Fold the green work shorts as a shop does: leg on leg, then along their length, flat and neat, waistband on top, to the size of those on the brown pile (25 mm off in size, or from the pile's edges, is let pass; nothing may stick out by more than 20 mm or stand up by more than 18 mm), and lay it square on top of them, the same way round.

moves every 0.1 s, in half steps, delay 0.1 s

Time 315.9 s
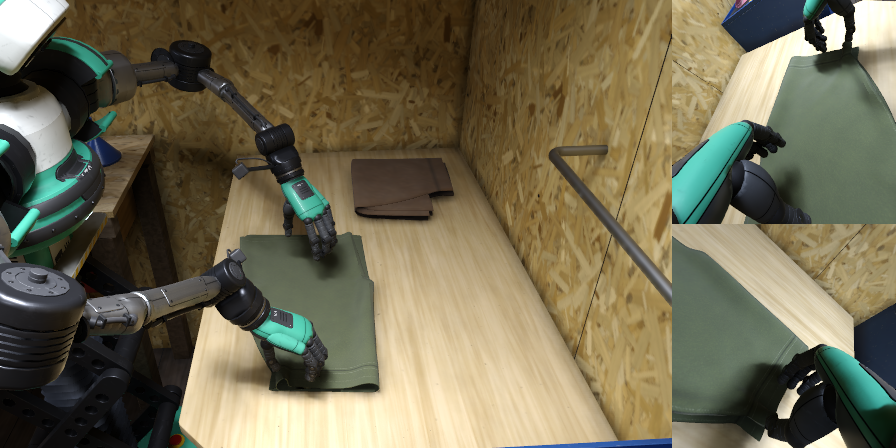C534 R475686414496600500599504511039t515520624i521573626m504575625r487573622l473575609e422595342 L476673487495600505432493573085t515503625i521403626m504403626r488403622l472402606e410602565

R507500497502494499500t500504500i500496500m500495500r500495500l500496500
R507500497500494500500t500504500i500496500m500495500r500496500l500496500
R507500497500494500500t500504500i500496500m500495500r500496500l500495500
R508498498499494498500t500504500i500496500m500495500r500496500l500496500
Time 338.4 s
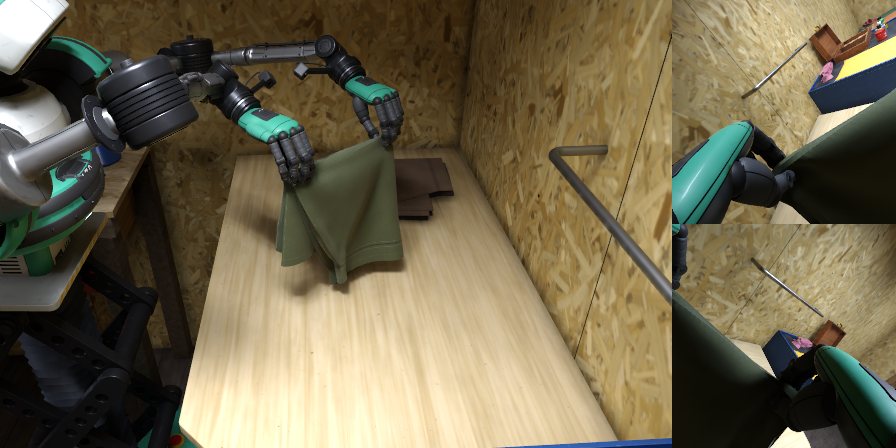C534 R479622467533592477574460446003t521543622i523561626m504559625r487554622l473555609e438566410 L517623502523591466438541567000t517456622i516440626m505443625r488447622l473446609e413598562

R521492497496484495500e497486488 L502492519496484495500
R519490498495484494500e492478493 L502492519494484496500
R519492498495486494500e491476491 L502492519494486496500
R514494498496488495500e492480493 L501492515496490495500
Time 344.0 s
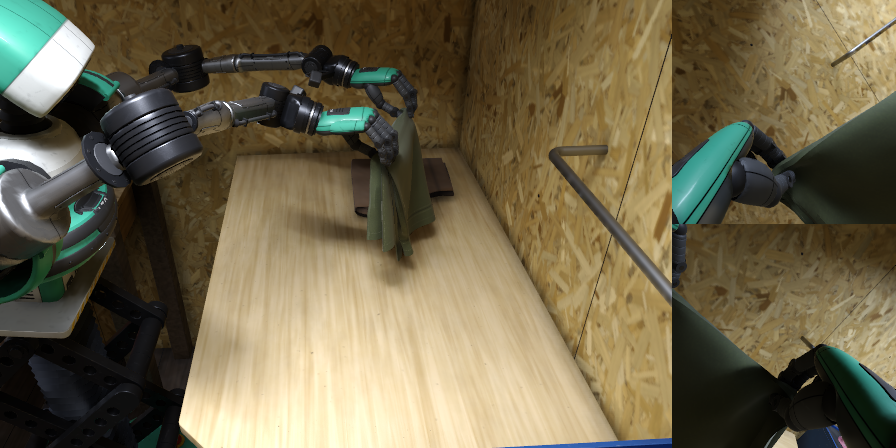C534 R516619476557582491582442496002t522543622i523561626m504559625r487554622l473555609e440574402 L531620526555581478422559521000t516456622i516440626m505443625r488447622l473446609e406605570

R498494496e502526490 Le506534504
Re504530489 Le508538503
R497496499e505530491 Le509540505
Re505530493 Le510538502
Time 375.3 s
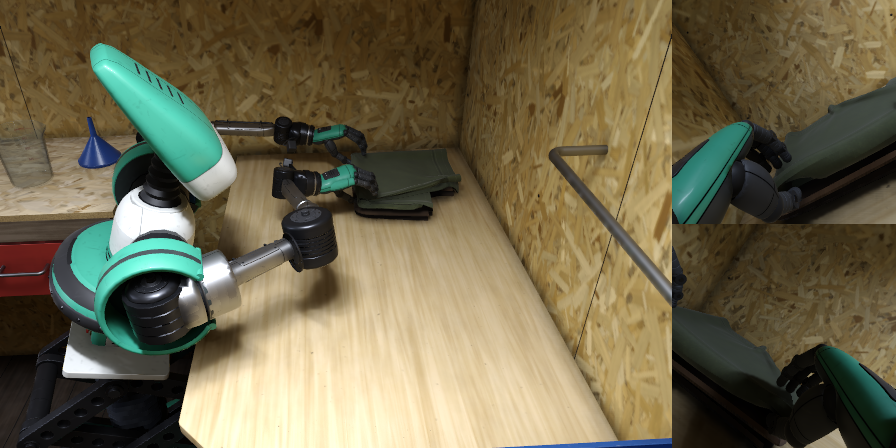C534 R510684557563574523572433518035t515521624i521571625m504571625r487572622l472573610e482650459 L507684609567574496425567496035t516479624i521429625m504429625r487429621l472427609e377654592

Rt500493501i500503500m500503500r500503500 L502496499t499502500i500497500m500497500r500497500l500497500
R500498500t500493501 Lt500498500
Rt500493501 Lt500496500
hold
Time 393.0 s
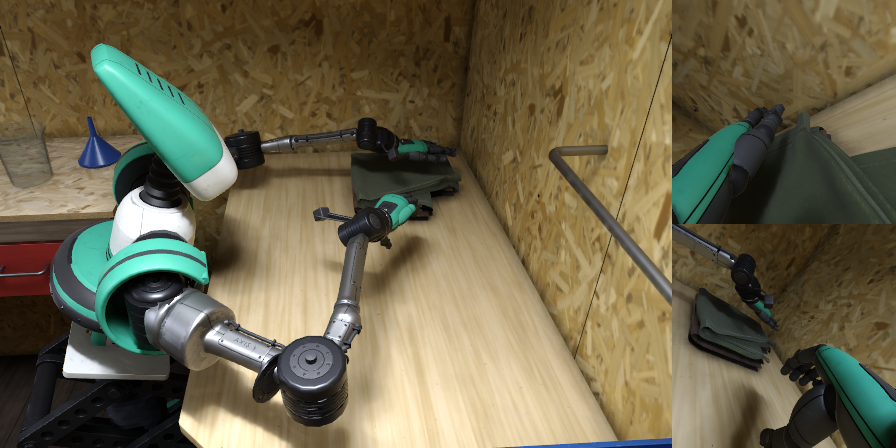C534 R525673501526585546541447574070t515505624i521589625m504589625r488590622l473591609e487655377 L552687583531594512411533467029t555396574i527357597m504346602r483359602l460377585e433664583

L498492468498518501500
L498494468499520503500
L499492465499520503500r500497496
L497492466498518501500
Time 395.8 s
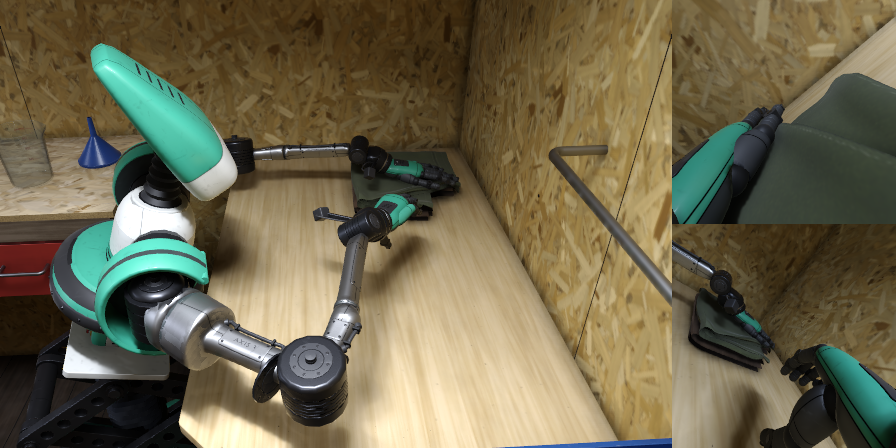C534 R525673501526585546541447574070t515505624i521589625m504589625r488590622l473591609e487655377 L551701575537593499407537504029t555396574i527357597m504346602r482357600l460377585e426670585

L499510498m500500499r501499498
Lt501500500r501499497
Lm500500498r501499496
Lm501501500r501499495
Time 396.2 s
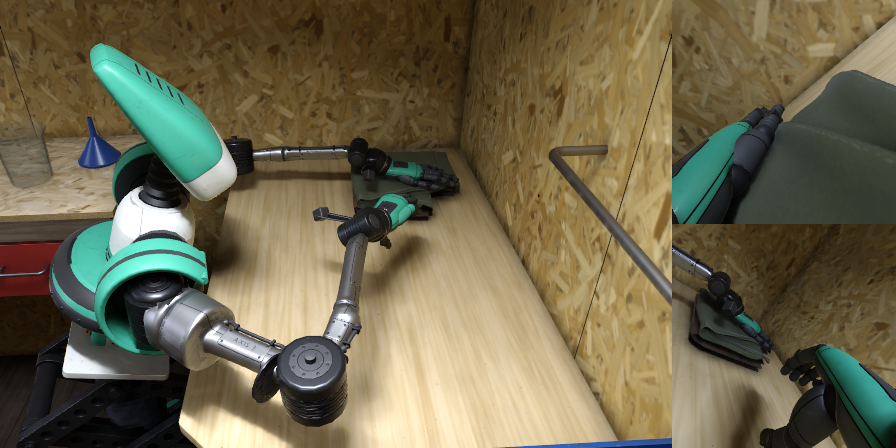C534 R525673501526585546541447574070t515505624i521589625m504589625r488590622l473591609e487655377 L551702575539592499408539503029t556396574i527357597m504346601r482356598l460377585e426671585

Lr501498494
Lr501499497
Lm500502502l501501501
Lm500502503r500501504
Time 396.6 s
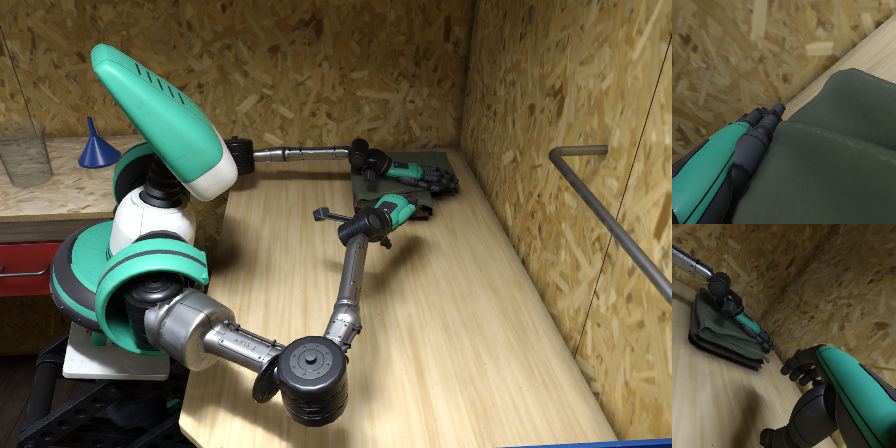C534 R525673501526585546541447574070t515505624i521589625m504589625r488590622l473591609e487655377 L551702575538593499407538504030t556396574i527357597m504346600r483353592l460377584e426671585

L500496500t500500501r499502505
L499486498
L497478499t501501501r500502503e502484504
L498472501501498502500t501500500
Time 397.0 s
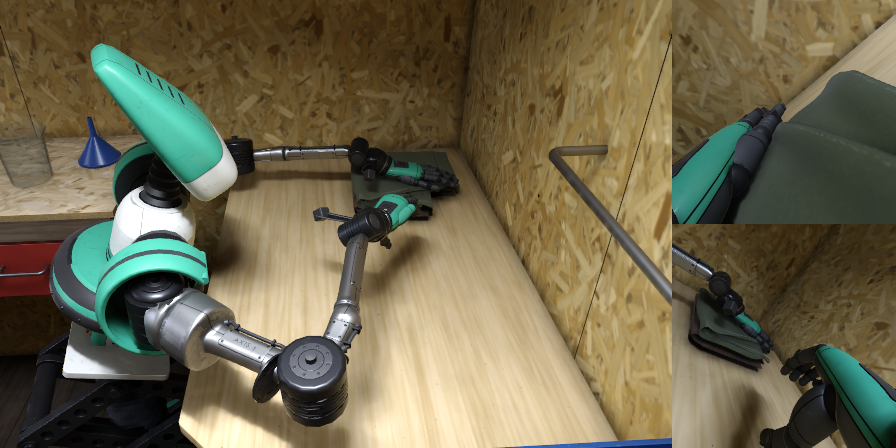C534 R525673501526585546541447574070t515505624i521589625m504589625r488590622l473591609e487655377 L551702575537593498407537504029t557396574i527357597m504347602r483354595l460377585e426670585

L498472501t499499500m500499500
L497474499t500500499m500499499
L498474501
L498472501499498503500t499500500
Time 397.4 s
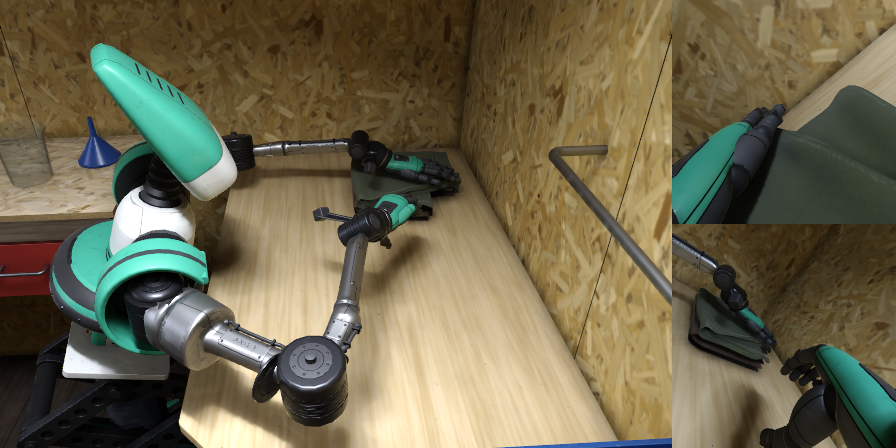C534 R525673501526585546541447574070t515505624i521589625m504589625r488590622l473591609e487654377 L550696575537593499407537503029t556396574i527357597m504347602r483355598l460378585e426667586

L487476506499494503500
L476482514500488500500t499499500
L464486522500484500500
L462488523500482500500
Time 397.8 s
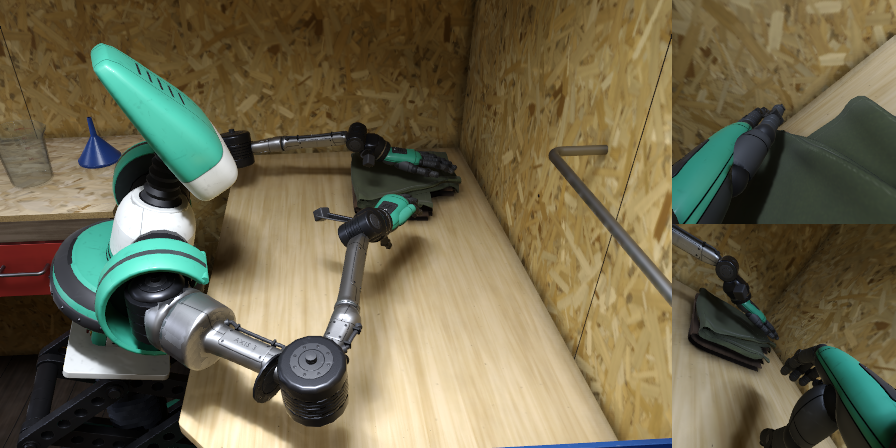C534 R525673501526585546541447574070t515505624i521589625m504589625r488590622l473591609e487654377 L548692576536593501407536499029t556396574i527357597m504347602r483355598l460378585e424666587

L462490523501482502500
L462490523501482502500t501500500
L462488523500482500500
L462488523498482501500t499500500
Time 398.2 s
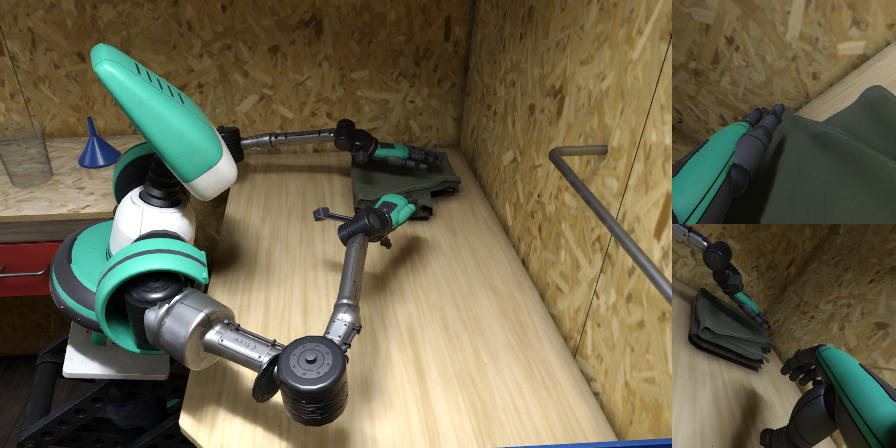C534 R525673501526585546541447574070t515505624i521589625m504589625r488590622l473591609e487654377 L540689581535594505407535487029t556396574i527357597m504347602r483355598l460378585e417665590

L461488521499482503500t497499500
L462488523501482502500
L462488523501482502500t499500500
L462488523500482500500
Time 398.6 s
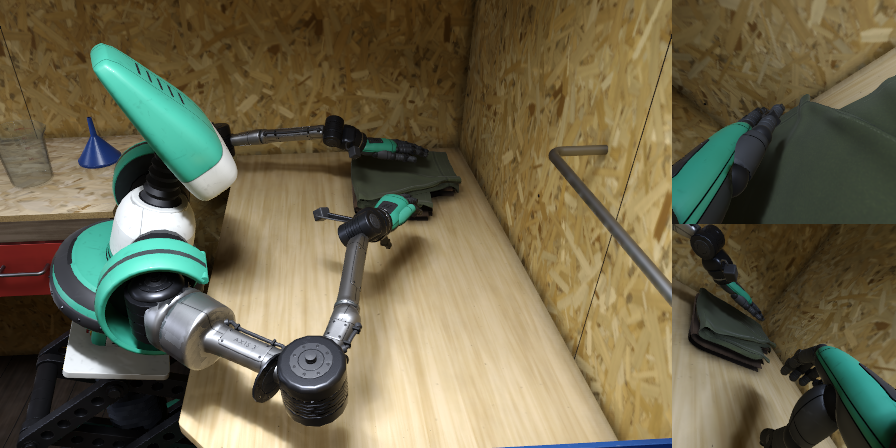C534 R525673501526585546541447574070t515505624i521589625m504589625r488590622l473591609e487654377 L532687586534594510410535475028t554395574i527357597m504347602r483355598l460378585e411663592

L462488523500482500500
L462490523499482503500
L463494520499482503500
L468502516500482500500
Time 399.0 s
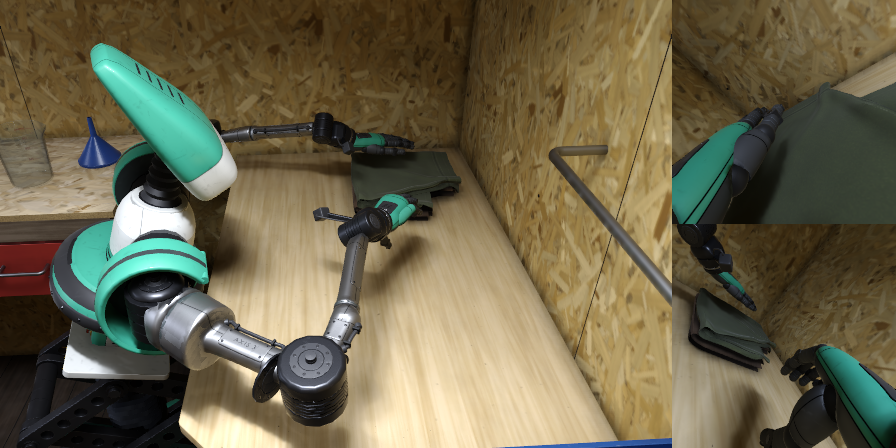C534 R525673501526585546541447574070t515505624i521589625m504589625r488590622l473591609e487654377 L525685591533594513413535464029t555396574i527357597m504347602r483355598l460378585e405661593

L471508514502482499500
L471512514502482499500
L470512512502482499500
L471512514500482500500
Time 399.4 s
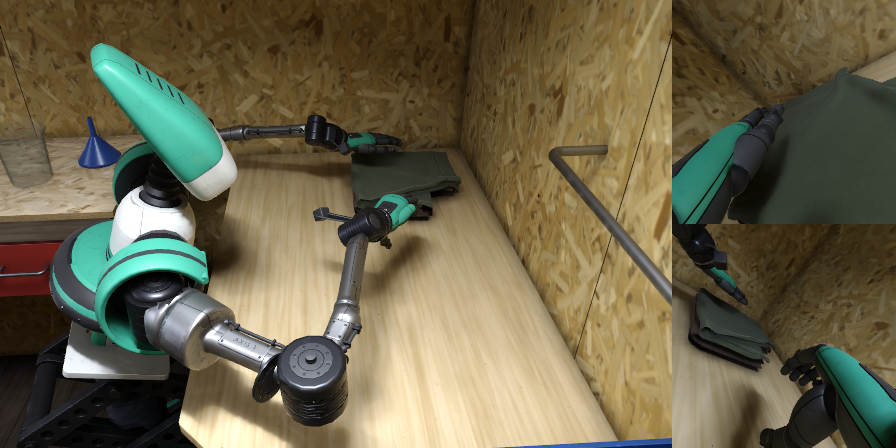C534 R525673501526585546541447574070t515505624i521589625m504589625r488590622l473591609e487654377 L518686595530593518420535452029t555396574i527357597m504347602r483355598l460378585e400660594

L473510513500482500500
L471510514502482499500
L470512512502482499500
L470512512500482500500
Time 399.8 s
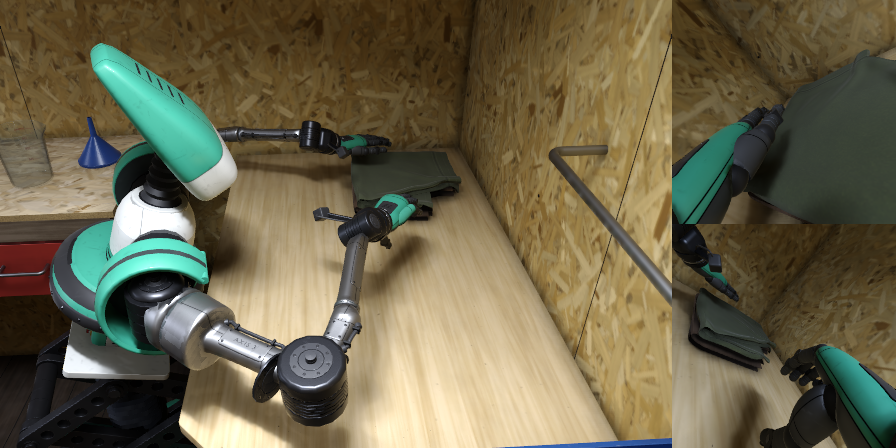C534 R525673501526585546541447574070t515505624i521589625m504589625r488590622l473591609e487654377 L512688598529593523427536442029t555396574i527357597m504347602r483355598l460378585e397659594

L471510514500480500500
L471510514502480499500
L480508510502486499500
L491504504
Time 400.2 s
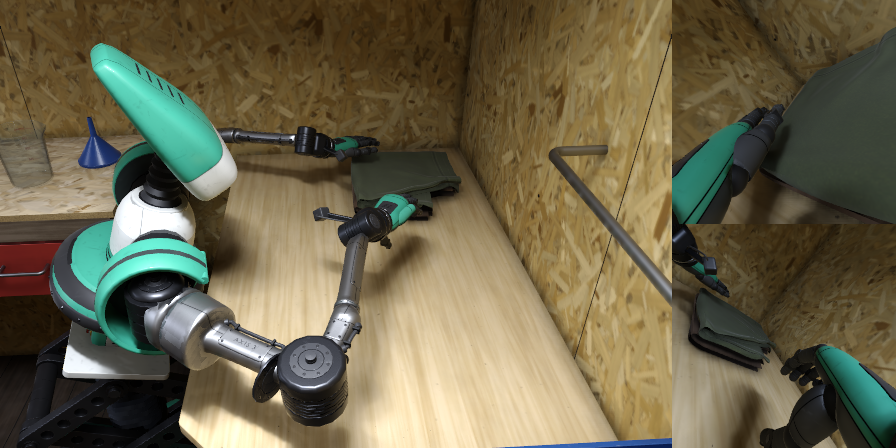C534 R525673501526585546541447574070t515505624i521589625m504589625r488590622l473591609e487654377 L506691601526593527436537433029t555396574i527357597m504347602r483355598l460378585e394659594

hold
hold
hold
L498506501
L498514501
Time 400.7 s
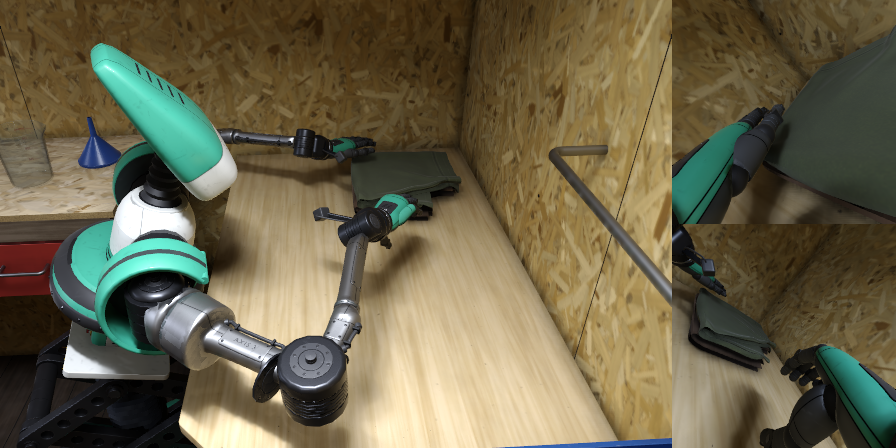C534 R525673501526585546541447574070t515505624i521589625m504589625r488590622l473591609e487654377 L505691601525593528438538431029t555396574i527357597m504347602r483355598l460378585e394659594

L500518500
L500516500
L500516500
L500516500502500499500
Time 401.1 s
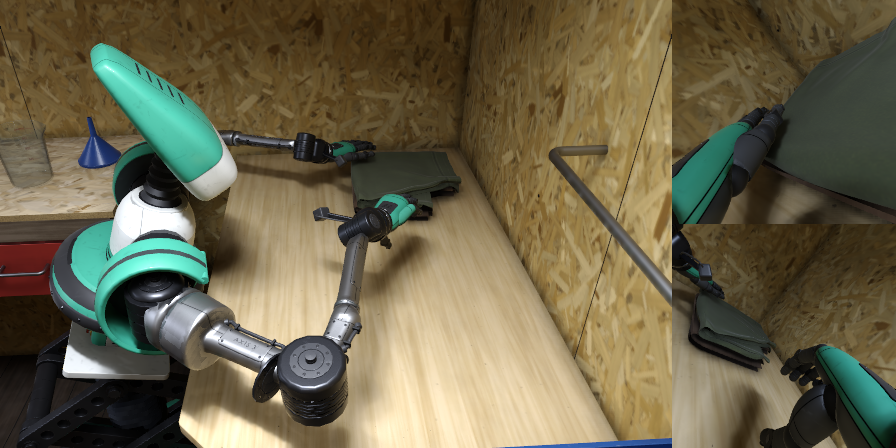C534 R525673501526585546541447574070t515505624i521589625m504589625r488590622l473591609e487654377 L505695601525593528438538432029t555396574i527357597m504347602r483355598l460378585e394659594

L500516500
L500516500
L500518500
L500518500
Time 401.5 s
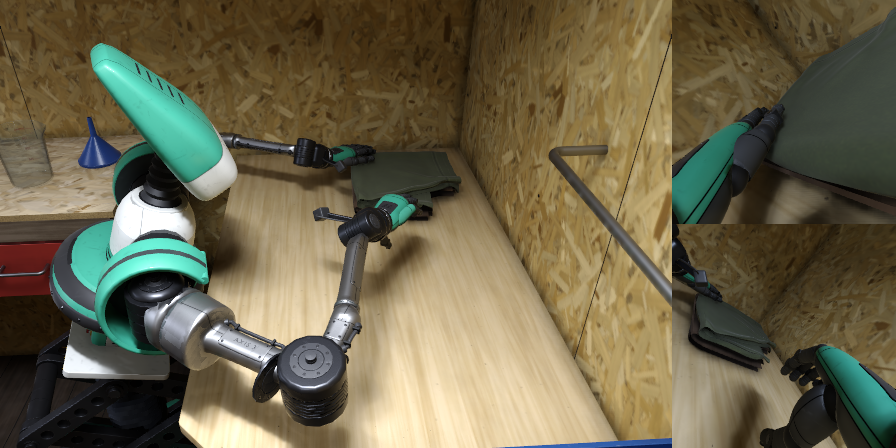C534 R525673501526585546541447574070t515505624i521589625m504589625r488590622l473591609e487654377 L505698601526592529438538432029t555396574i527357597m504347602r483355598l460378585e394660594

L500518500501500497500
L500516500
hold
Li500500501
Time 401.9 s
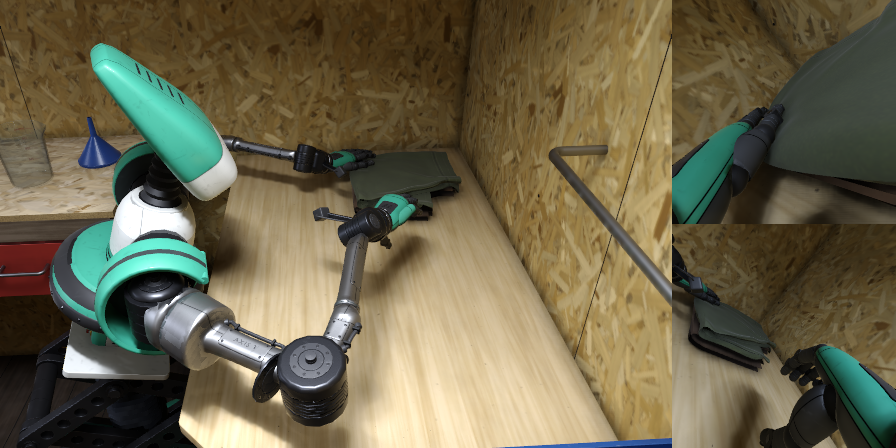C534 R525673501526585546541447574070t515505624i521589625m504589625r488590622l473591609e487654377 L505702601527592529438539432029t555396574i527357596m504347602r483355598l460378585e394661594

L500504500t501500501
hold
hold
hold
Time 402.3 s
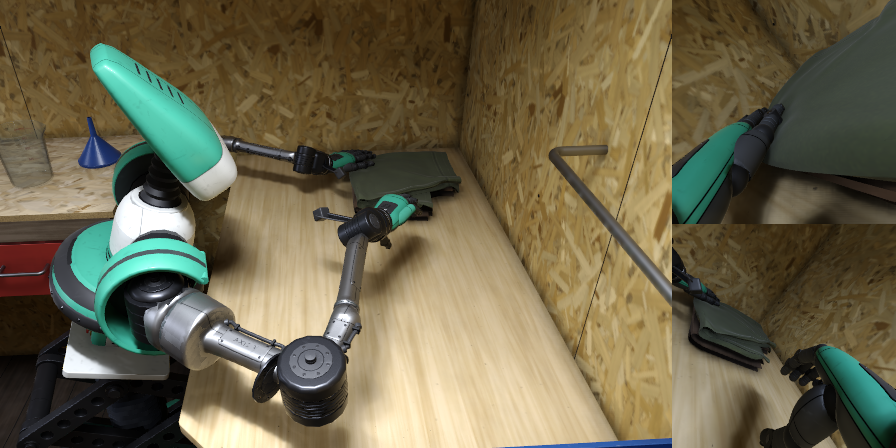C534 R525673501526585546541447574070t515505624i521589625m504589625r488590622l473591609e487654377 L505702601527592529438540432029t555396574i527356596m504347602r483355598l460378585e394661594

L497492499i500501502
L497484499499500503500
L497476499i500502502
L499474498i500500499
L498474496498500501500i500500499
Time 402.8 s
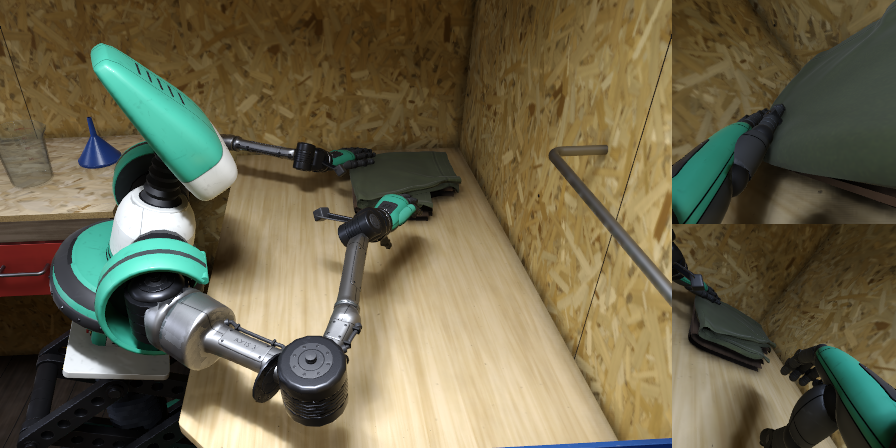C534 R525673501526585546541447574070t515505624i521589625m504589625r488590622l473591609e487655377 L505700601526592529438539432029t556396574i527357597m504347602r483355598l460378585e393660594

L499474498i500499499
L497476499
L496476497498500501500
L495472494497504504500
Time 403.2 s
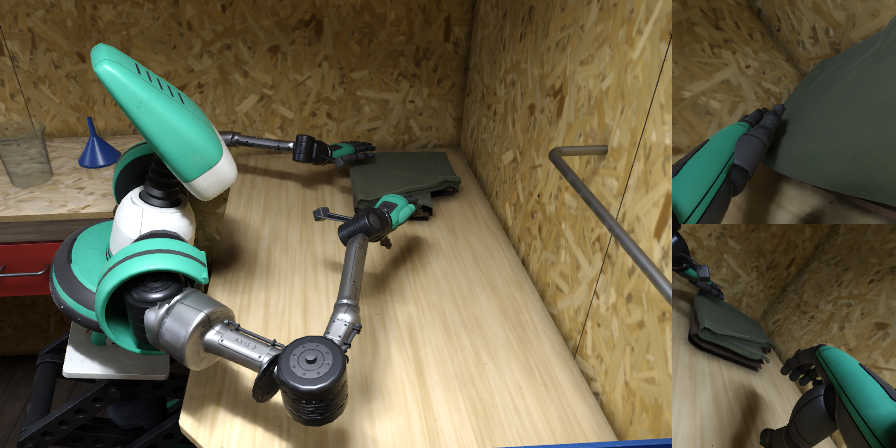C534 R525673501526585546541447574070t515505624i521589625m504589625r488590622l473591609e487654377 L504694601526592528438538432029t556396575i527356597m504347602r483355598l460378585e393659594

L491466491498506505500
L485462487496508506500
L483458484495510507500
L482450480493512508500
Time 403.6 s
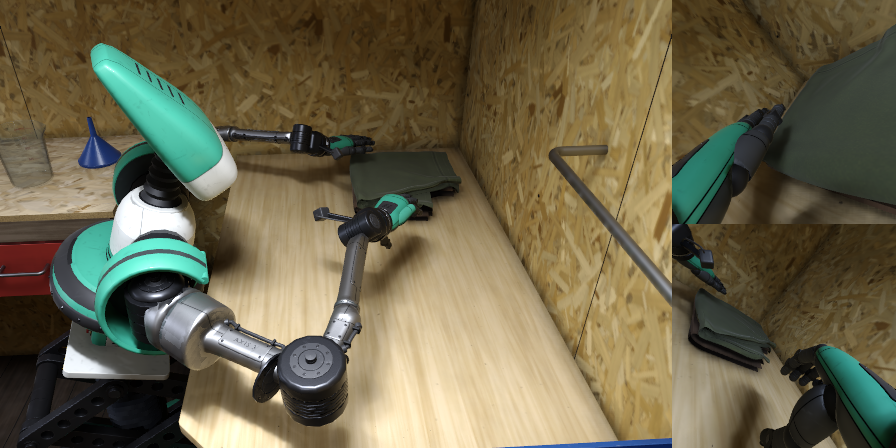C534 R525673501526585546541447574070t515505624i521589625m504589625r488590622l473591609e487654377 L502688599524594525434535433029t556396575i527356597m504347602r483355598l460378585e392657594

L481446478494512510500
L479442479494512510500
L478440477492514511500
L477436475492514511500
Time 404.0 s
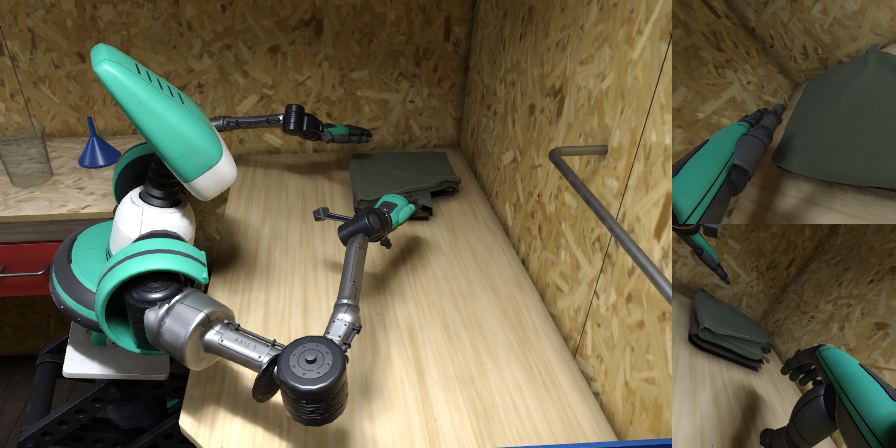C534 R525673501526585546541447574070t515505624i521589625m504589625r488590622l473591609e487654377 L498677595520596519427528438029t556396575i527356597m504347602r483355598l460378585e390654594

L476434474492516511500
L476434474493516512500e508486503
L477434475493516512500
L477434475492514511500
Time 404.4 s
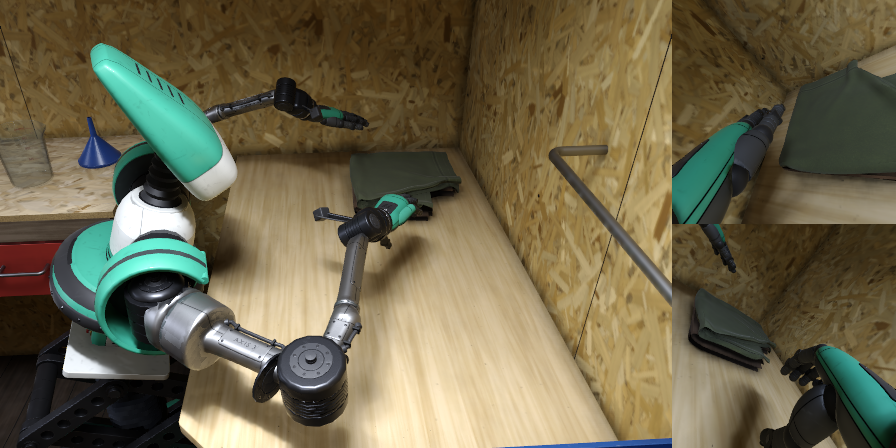C534 R525673501526585546541447574070t515505624i521589625m504589625r488590622l473591609e487654377 L493664589514598512418518445029t556396575i527356597m504347602r483355598l460378585e390652594

L477438475492514511500
L479440479492512511500
L481444478492512511500
L482450480494512510500
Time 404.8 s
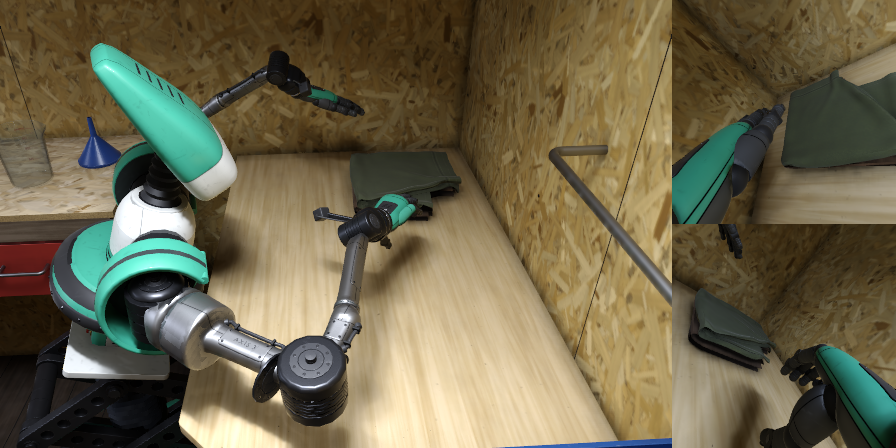C534 R525673501526585546541447574070t515505624i521589625m504589625r488590622l473591609e487654377 L489651584507600506412509453029t556396575i527356597m504347602r483355598l460378585e395650595

L482454482495512509500
L484460485495510507500
L489468487496508506500
L494480492
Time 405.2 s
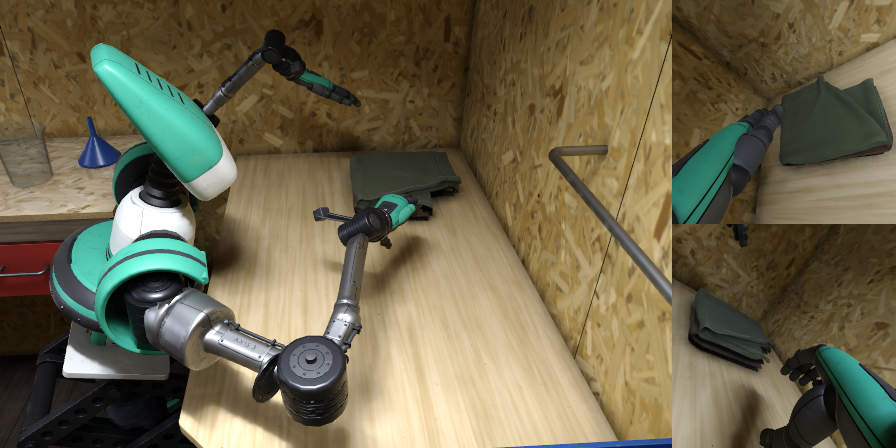C534 R525673501526585546541447574070t515505624i521589625m504589625r488590622l473591609e487654377 L485643580502600502409503460029t556396575i527356597m504347602r483355598l460378585e401649594

hold
hold
hold
Lt503502501i500502502
Lt519519511i498510510m500506506r500502502
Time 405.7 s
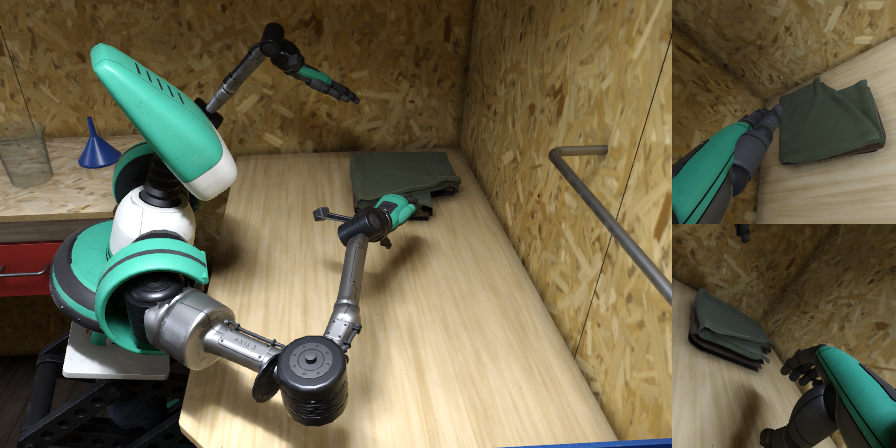C534 R525673501526585546541447574070t515505624i521589625m504589625r488590622l473591609e487654377 L484639579500600501408500462029t556396575i527357597m504347602r483355598l460378585e403648594

Lt521547530i497518517m500521517r502511510l502503504
Lt499575543i496526520m500528518r503524518l505508509
Lt455588538i496525516m500536515r504528518l509514514
Lt446568519i498519510m500524508r503519510l509514512
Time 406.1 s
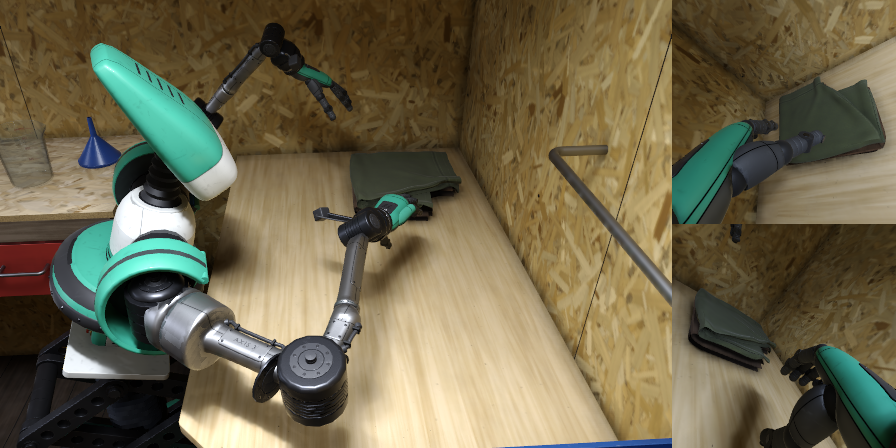C534 R525673501526585546541447574070t515505624i521589625m504589625r488590622l473591609e487654377 L484639579500600501408500462066t570457614i523380618m504373620r485374613l464383592e403648594

Lt461537503m500515503r502514506
Lt483517497l502503503
Lt492507498r500505502l501501501
L510506502500502500500t494503499
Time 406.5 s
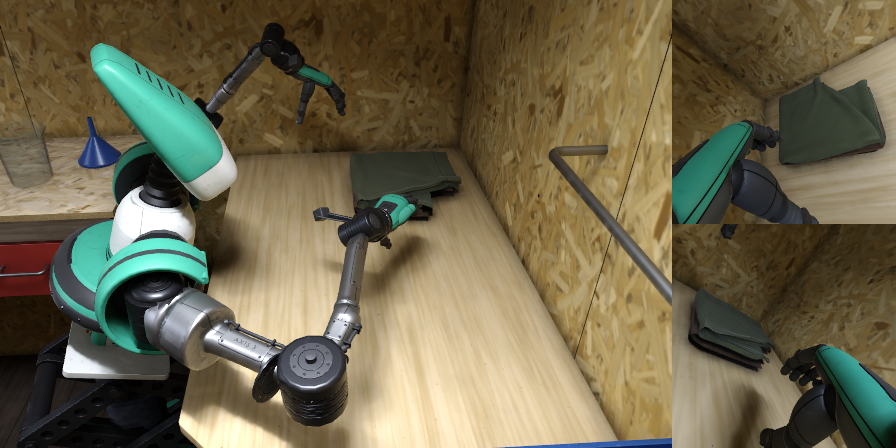C534 R525673501526585546541447574070t515505624i521589625m504589625r488590622l473591609e487654377 L484639579500600501408500462096t522509624i521394624m504393625r488391621l471395601e403648594

L530520503500506500500
L546532504500510500500
L552538506499512498500t499500500
L552536506499512498500
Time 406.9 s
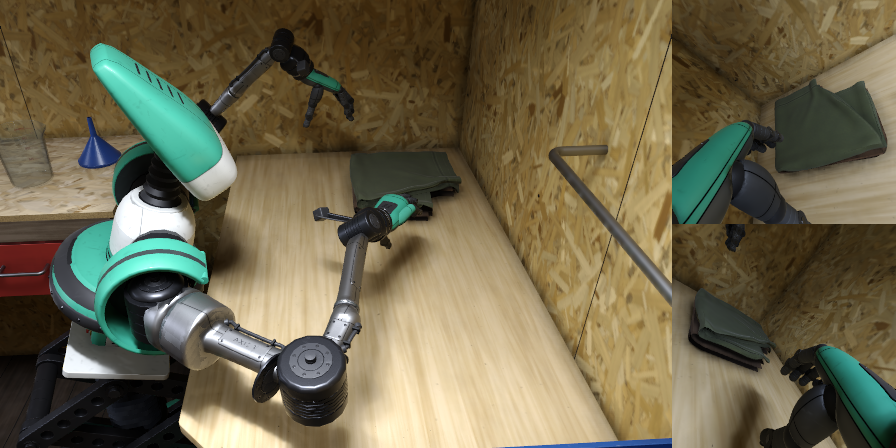C534 R525673501526585546541447574070t515505624i521589625m504589625r488590622l473591609e487654377 L491644580500600500406500466096t516512623i521394624m504394625r487393621l472395602e405649594

L549536505499514498500
L549534505500514500500e521506497
L552536506502512499500
L552534506501512497500
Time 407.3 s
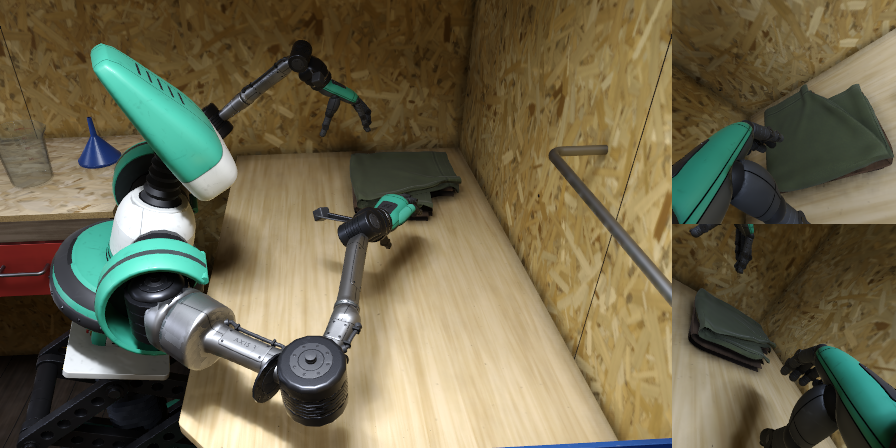C534 R525673501526585546541447574070t515505624i521589625m504589625r488590622l473591609e487655377 L500651581500600500403500474096t515512623i521394624m504394625r487393621l472395602e409651593

L551536504501512497500
L549534505501512497500
L549536505500512500500
L550536507500510500500
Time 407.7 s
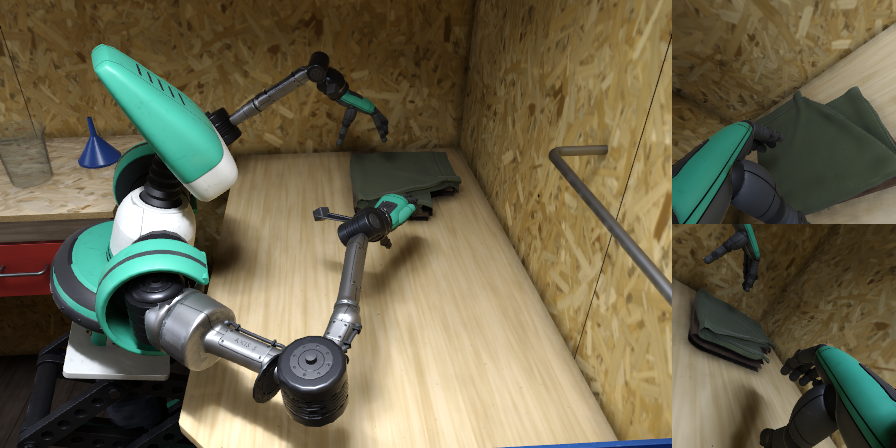C534 R525673501526585546541447574070t515505624i521589625m504589625r488590622l473591609e487655377 L512659582501600500401501484096t515512623i521394624m504394625r487393621l472395602e415654592

L551536504501510497500
L551534504501512497500
L549534505499512498500
L542534504499510498500
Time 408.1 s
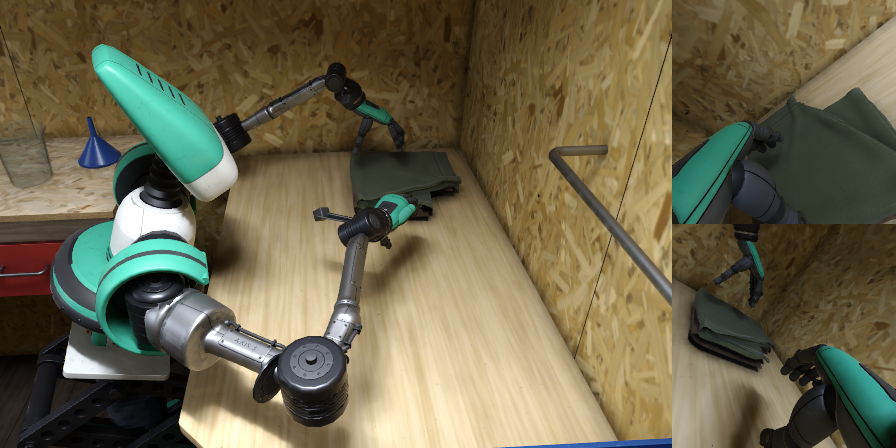C534 R525673501526585546541447574070t515505624i521589625m504589625r488590622l473591609e487655377 L521666583501600500400501491096t515512623i521394624m504394625r487393621l472395602e422656589

L528536502
L516536501
L512534501
L512534501
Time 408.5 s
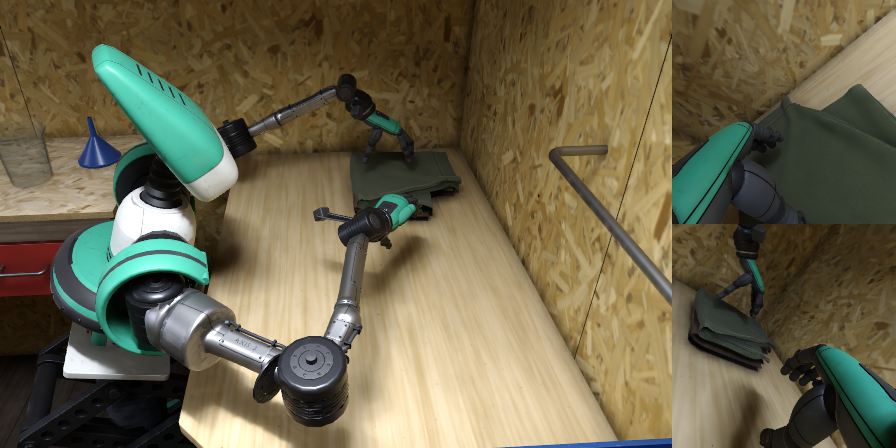C534 R525673501526585546541447574070t515505624i521589625m504589625r488590622l473591609e487655377 L528674584501600500400501495096t515512623i521394624m504394625r487393621l472395602e426659588

L512536501e499506498
L509528500
L504512500
hold
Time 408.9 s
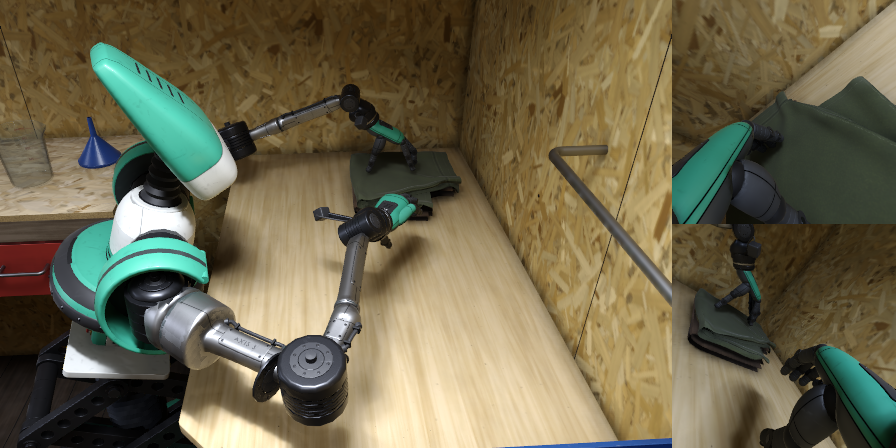C534 R525673501526585546541447574070t515505624i521589625m504589625r488590622l473591609e487654377 L530681584502600500400502495096t515512623i521394624m504394625r487393621l472395602e426660587

hold
hold
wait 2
L497496499
hold
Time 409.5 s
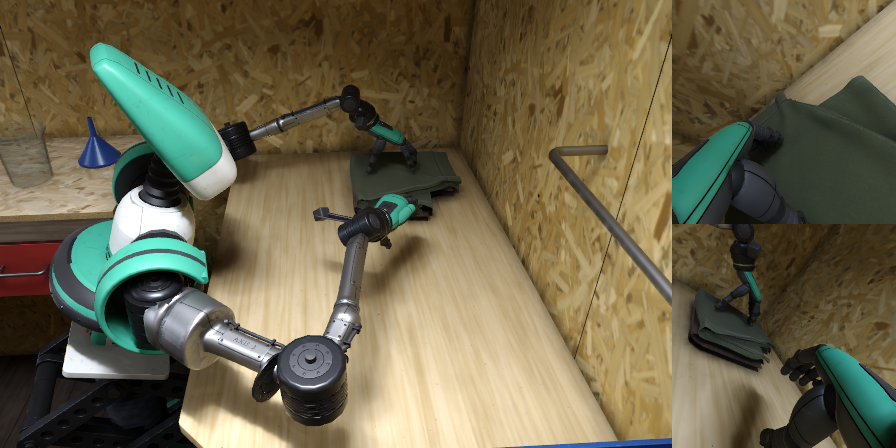C534 R525673501526585546541447574070t515505624i521589625m504589625r488590622l473591609e487654377 L530681584502600500400502495096t515512623i521394624m504394625r487393621l472395602e426661587

hold
hold
L500504500
L500510500
L500512500
